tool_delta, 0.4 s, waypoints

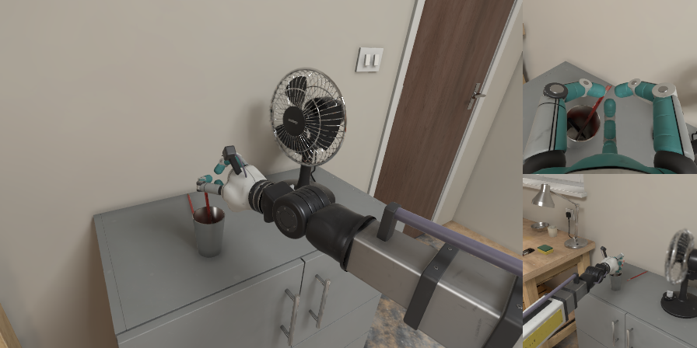R -89 290 564, -68 15 72, 73 12 67, 16, tips 0 -16 133, 14 8 133, -14 8 133. Camera 475, 2 44 90, 100 -6 0

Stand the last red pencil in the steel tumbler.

R562492490500499500501t500500500i500500500m500500500
